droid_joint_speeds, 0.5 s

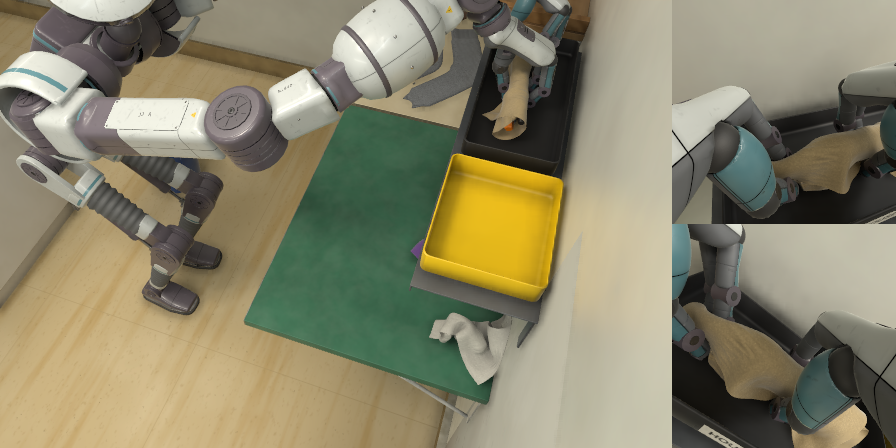R joints 140 5 -76 51 61 -82 41, 993 82 1156, 7 -6 -100, 100 5 7, 6, tips 22 39 153, 29 65 154, 6 65 154. L joints 139 38 -82 61 103 -59 29, 1001 193 1163, 3 -53 -85, -99 6 -8, 0, tips 20 -34 152, 30 -53 151, 7 -52 150. Torso joints 284. Base. Camera 931 -805 1918, -19 53 -83, 95 32 -1

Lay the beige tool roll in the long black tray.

[0.01, 0.00, 0.01, 0.00, 0.00, 0.00, 0.00, 1.00, -0.001, -0.002, 0.002, 0.000, 0.003, 0.002, 0.000, 0.000, 0.000, 0.01, -0.01, 0.00, 0.00, -0.01, -0.02, 0.00, 1.00, 0.000, 0.000, 0.000, 0.000, 0.000, 0.000, 0.000, 0.000, 0.000, 0.000, 0.000, 0.000, 0.000]
